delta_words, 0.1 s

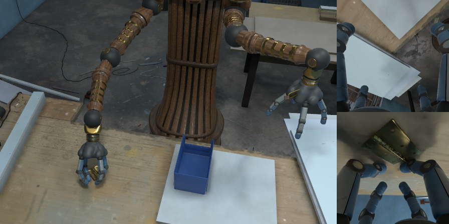R -325 1267 933, -1 79 -61, 71 -43 -56, 47, tips 0 -33 179, 34 0 179, 0 34 178, -33 0 179. L 551 939 1025, -1 100 0, -98 0 20, 195, tips 0 110 179, 110 0 179, 0 -110 179, -110 0 179. Camera 1298, 1 67 74, 100 -2 0

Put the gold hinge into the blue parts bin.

R down 3 away 12 tipaway 3 open 4t500497502i500500499m500500500r500500500 L right 0 tipaway 0
